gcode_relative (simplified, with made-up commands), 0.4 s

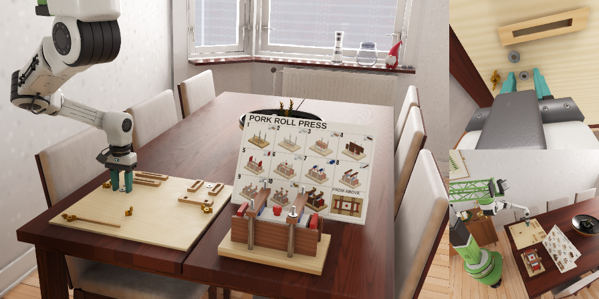R 690 315 20, 0 0 -100, 28 -96 0, 38. Base. Camera -343 -820 694, 77 54 -33, 58 -82 2

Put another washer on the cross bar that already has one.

G91 G1 X0.0 Y0.0 Z0.0 A0.0 B0.0 C0.0 S0.2
